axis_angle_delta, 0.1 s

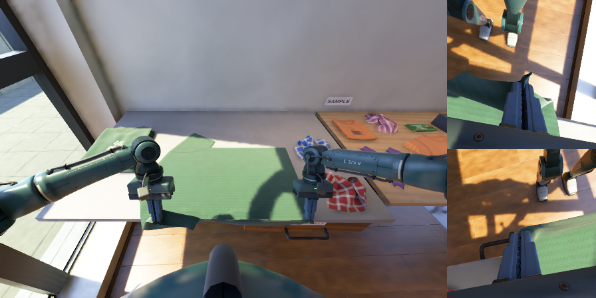R 401 -292 868, -50 0 -86, 0 100 0, 2. L 360 196 939, -38 -1 -92, -1 100 0, 3. Base. Head 0 41. Camera 114 0 1420, 75 0 -66, 0 -100 0

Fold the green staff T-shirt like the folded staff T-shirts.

right position: 1.2 0.2 0.3; rotation: 0.01 1.00 0.02 1.0; gripper: 0.0
left position: 3.1 0.2 0.6; rotation: 0.09 1.00 -0.01 0.7; gripper: 0.0
base: 0.0 0.0 0.0
head: 0.0 0.1
